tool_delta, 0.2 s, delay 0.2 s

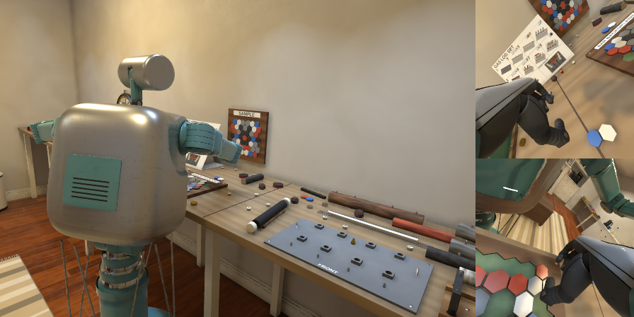R -358 393 1282, -4 100 -1, -94 -4 -35, 23, tips 17 20 106, 16 73 108, 6 44 74. L -535 331 1460, 3 100 4, -66 5 -75, 23, tips 16 -20 106, 16 -73 107, 7 -43 74. Base. Camera 446, 1 22 97, 100 -5 0

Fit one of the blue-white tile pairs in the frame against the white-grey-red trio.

R496410478500501504501t500500500i500500500m500500500 L500500500500500500501t500500500i500500501m500499500 B500500500
